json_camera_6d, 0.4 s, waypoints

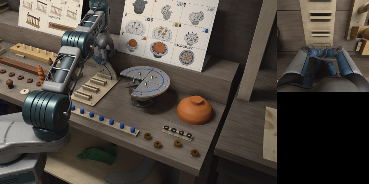R -171 -151 1347, -1 80 60, -31 -57 76, 9, tips 0 -14 156, 14 0 157, 0 14 157, -14 0 157. Base. Camera 786, 0 -80 -60
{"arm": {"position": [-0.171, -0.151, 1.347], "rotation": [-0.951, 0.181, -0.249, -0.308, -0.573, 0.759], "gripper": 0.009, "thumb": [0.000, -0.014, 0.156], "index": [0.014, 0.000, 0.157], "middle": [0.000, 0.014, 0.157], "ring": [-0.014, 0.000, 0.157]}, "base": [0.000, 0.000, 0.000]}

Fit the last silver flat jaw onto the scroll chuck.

{"arm": {"position": [-0.153, -0.237, 1.256], "rotation": [-0.983, 0.121, -0.138, -0.183, -0.611, 0.770], "gripper": 0.001, "thumb": [0.000, 0.009, 0.142], "index": [-0.019, 0.000, 0.131], "middle": [0.000, -0.021, 0.131], "ring": [0.019, 0.000, 0.131]}, "base": [0.000, 0.000, 0.000]}
